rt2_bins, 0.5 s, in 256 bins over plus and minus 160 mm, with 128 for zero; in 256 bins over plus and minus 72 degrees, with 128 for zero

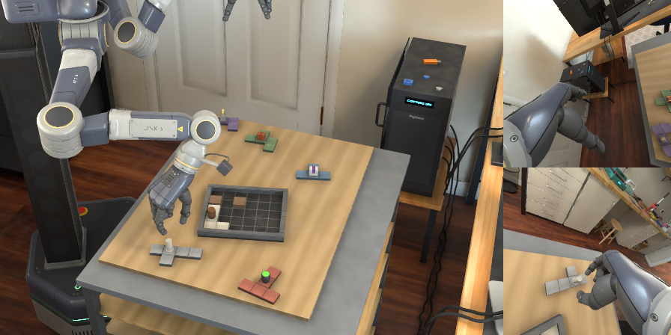R 240 -581 88, 0 -1 -100, -86 -51 1, 22, tips 15 21 124, 15 73 125, 7 44 74, -10 40 66, -21 39 60. L 506 14 294, 0 0 -100, -100 0 0, 96, tips 15 12 123, 21 -106 124, 4 -106 125, -13 -107 122, -28 -104 102. Base. Camera 231 -1713 1130, 13 78 -62, 99 -17 0

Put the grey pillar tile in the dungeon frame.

0 118 120 116 129 128 115 198 128 128 128 128 128 128 128 128 128 128 128 128 128 128 128 128 128 128 128 128 128 0 128 128 128 128 128 128 128 128 128 128 128 128 128 128 128 128 128 128
